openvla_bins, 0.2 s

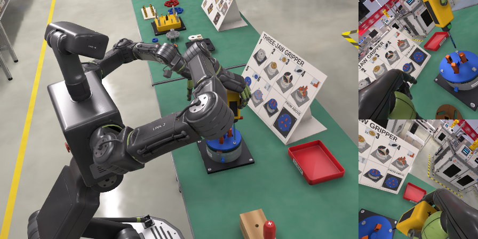R 179 -59 1194, 12 76 64, 99 -9 -8, 36, tips 15 21 124, 21 72 126, 4 71 125, -12 64 122, -28 67 109. L 91 -88 1419, 21 78 59, -96 6 26, 65, tips 15 7 124, 15 -101 125, 6 -44 74, -10 -40 66, -22 -40 59. Base. Camera 1003, -12 -77 -63

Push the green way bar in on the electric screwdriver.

128 128 128 128 128 128 55 128 128 128 128 128 128 128 128 128 128 128 128 128 128 128 132 119 156 130 108 129 174 128 128 128 128 128 128 128 128 128 128 128 128 128 128 128 128 128 128
